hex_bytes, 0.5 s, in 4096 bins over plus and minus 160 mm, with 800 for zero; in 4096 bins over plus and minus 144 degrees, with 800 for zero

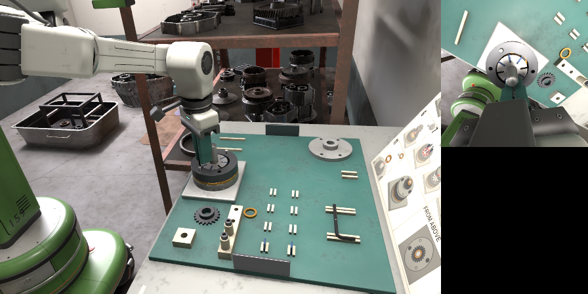R -73 408 639, 0 100 0, 53 0 -85, 9. Base. Camera 507, -4 52 85, 100 8 0

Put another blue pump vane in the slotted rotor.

7F190F5C17FF8017B8E56800800800
